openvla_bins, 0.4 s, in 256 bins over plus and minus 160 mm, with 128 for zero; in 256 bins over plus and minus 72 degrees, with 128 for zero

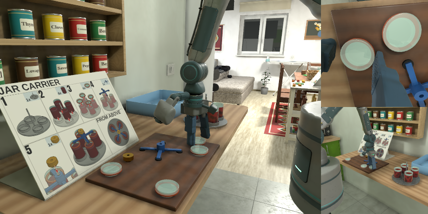R 112 124 855, 0 97 24, -75 16 -64, 66. Base. Camera 361, 0 -97 -25

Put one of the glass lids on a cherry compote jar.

128 128 128 128 128 128 127 128 128 128
